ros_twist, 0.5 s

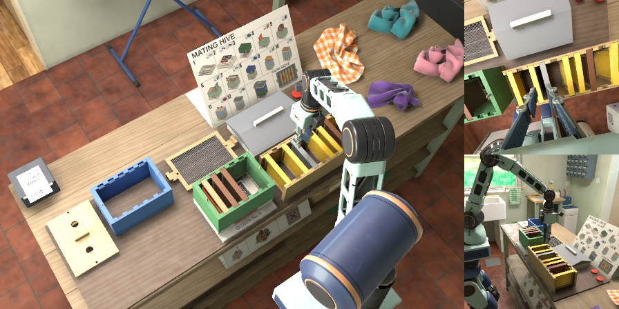R 427 -188 1055, -1 1 -100, 1 -100 -1, 23. Base. Camera -152 502 2403, 42 -30 -86, -56 -83 2

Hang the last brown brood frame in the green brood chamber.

twist: {linear: {x: -0.009, y: -0.230, z: -0.038}, angular: {x: 0.00, y: 0.00, z: 0.00}}
gripper: {position: 0.023}
cmd_vel: {linear: {x: 0.000, y: 0.000}, angular: {z: 0.000}}
